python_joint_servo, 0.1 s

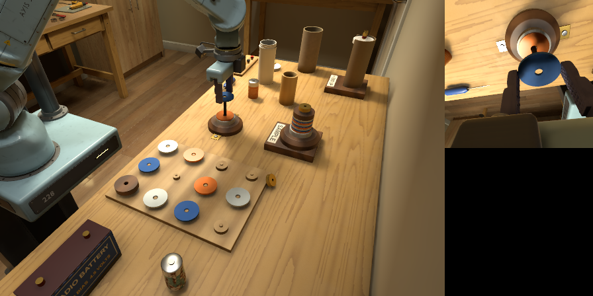R joints -38 36 3 91 -19 61 26, 484 355 106, 1 1 -100, -1 -100 -1, 49. Torso joints 495. Camera 785 -280 473, -35 69 -63, 90 44 -2
arm.servo_j([-0.656, 0.626, 0.060, 1.593, -0.328, 1.066, 0.453])
arm.gripper.move(0.049)
torso.move(0.495)

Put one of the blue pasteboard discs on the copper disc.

arm.servo_j([-0.654, 0.647, 0.062, 1.603, -0.317, 1.037, 0.461])
arm.gripper.move(0.041)
